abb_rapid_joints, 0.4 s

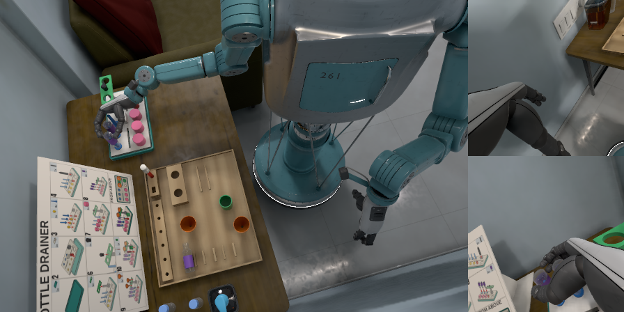R joints -18 3 82 87 91 -38 11, 136 -693 858, 95 -13 -30, -17 -98 -9, 36, tips 15 21 124, 24 73 126, 7 72 125. L joints 37 8 -48 107 14 -108 51, 420 37 881, -28 0 -96, -96 0 28, 96, tips 15 12 123, 21 -106 124, 4 -106 125. Torso joints 329. Base. Camera 592 -231 1717, -39 -6 -92, 1 100 -7
T_ROB_R: MoveAbsJ [-17.9,3.5,81.7,86.6,90.8,-37.5,10.5], vmax, fine, tool0;
T_ROB_R: g_MoveTo 36.5;
T_ROB_R: Set_thumb [14.9,20.9,124.2];
T_ROB_R: Set_index [23.9,72.5,125.8];
T_ROB_R: Set_middle [6.5,72.2,124.9];
T_ROB_L: MoveAbsJ [37.2,7.8,-47.6,107.2,13.6,-108.0,51.0], vmax, fine, tool0;
T_ROB_L: g_MoveTo 96.0;
T_ROB_L: Set_thumb [15.2,12.0,123.1];
T_ROB_L: Set_index [21.2,-105.6,124.2];
T_ROB_L: Set_middle [4.1,-106.2,125.3];
Set_torso [329.5];
Set_base [0.0,0.0,0.0];

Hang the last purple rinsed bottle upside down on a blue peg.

T_ROB_R: MoveAbsJ [-20.9,1.3,78.2,101.2,74.1,-36.4,31.0], vmax, fine, tool0;
T_ROB_R: g_MoveTo 38.9;
T_ROB_R: Set_thumb [15.0,20.6,124.2];
T_ROB_R: Set_index [23.9,73.5,124.8];
T_ROB_R: Set_middle [6.5,74.2,124.9];
T_ROB_L: MoveAbsJ [37.1,7.8,-47.6,107.1,13.6,-107.9,51.0], vmax, fine, tool0;
Set_base [0.1,-0.1,0.0];
